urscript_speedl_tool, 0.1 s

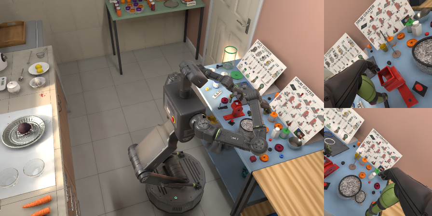R 614 1268 1184, 0 100 0, 93 0 37, 96, tips 15 -12 123, 21 106 124, 4 106 125, -13 107 122, -28 104 102. L 549 1418 1446, -1 100 2, -95 0 -30, 68, tips 15 -5 124, 24 -88 125, 6 -88 126, -10 -41 66, -22 -39 59. Base. Camera 1569, 0 72 69, 100 0 0

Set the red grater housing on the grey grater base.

speedl(in_tool([0.000, 0.000, 0.000, 0.00, 0.00, 0.00]), a=5) # right
rq_move(0) # right
set_thumb([0.000, 0.000, 0.000]) # right
set_index([0.000, 0.000, 0.000]) # right
set_middle([0.000, 0.000, 0.000]) # right
set_ring([0.000, 0.000, 0.000]) # right
set_little([0.000, 0.000, 0.000]) # right
speedl(in_tool([0.016, 0.000, -0.030, 0.00, 0.00, 0.00]), a=5) # left
rq_move(75) # left
set_thumb([0.000, 0.000, 0.000]) # left
set_index([0.000, 0.000, 0.000]) # left
set_middle([0.000, 0.000, 0.000]) # left
set_ring([0.000, 0.000, 0.000]) # left
set_little([0.000, 0.000, 0.000]) # left
set_base([0.000, 0.000, 0.00])
